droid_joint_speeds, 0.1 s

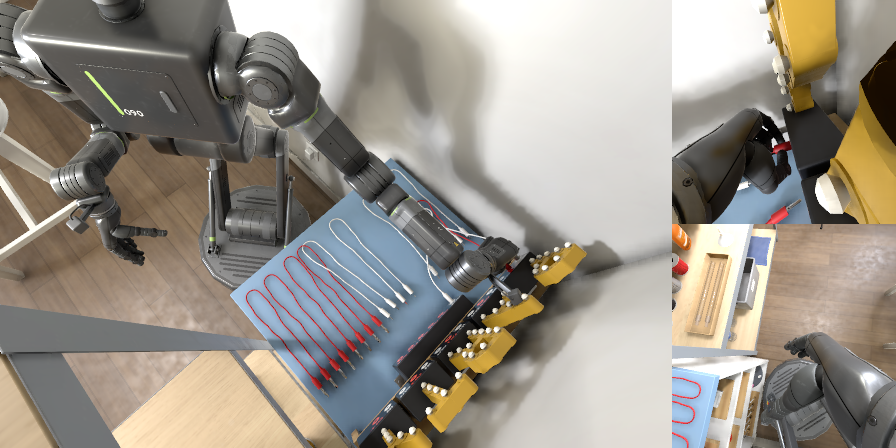R joints -15 8 -19 140 5 -101 90, 262 -89 122, 4 70 -72, 53 -62 -58, 96, tips 15 -12 123, 21 106 124, 4 106 125, -13 107 122, -28 104 102. L joints 8 38 39 62 -31 -81 105, 193 818 99, 4 44 -90, 79 -56 -24, 0, tips 15 -37 104, 18 -58 108, 7 -45 62, -10 -43 56, -22 -42 51. Torso joints 362. Base. Camera 450 380 940, -35 -1 -94, -11 99 3

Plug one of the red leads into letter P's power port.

[0.00, 0.00, 0.01, 0.00, 0.01, 0.00, 0.00, 0.00, 0.000, 0.000, 0.000, 0.000, 0.000, 0.000, 0.000, 0.000, 0.000, 0.000, 0.000, 0.000, 0.000, 0.000, 0.000, -0.17, -0.10, 0.09, 0.26, 0.02, -0.09, -0.04, 1.00, 0.000, 0.000, 0.000, 0.000, 0.000, 0.000, 0.000, 0.000, 0.000, 0.000, 0.000, 0.000, 0.000, 0.000, 0.000, 0.000, 0.000, 0.000, 0.00]
